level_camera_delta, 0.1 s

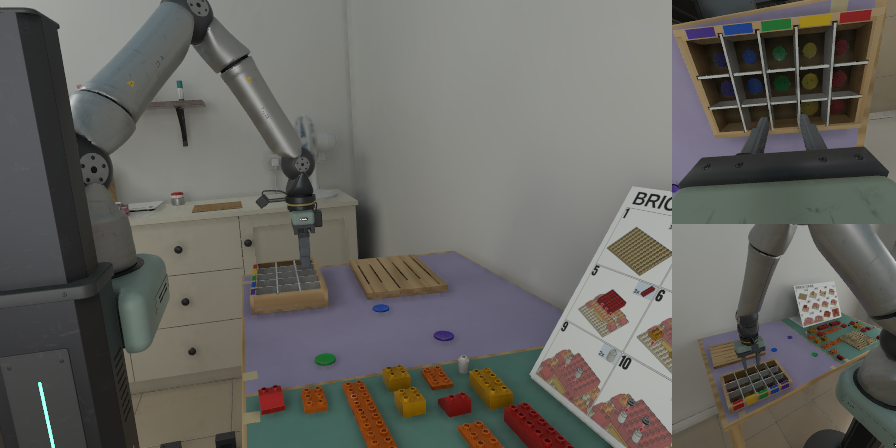R -90 297 1029, 0 100 0, -15 0 99, 45. Base. Camera 369, -1 21 98, 100 6 0

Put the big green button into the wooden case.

R508499450500500500500 B500500500
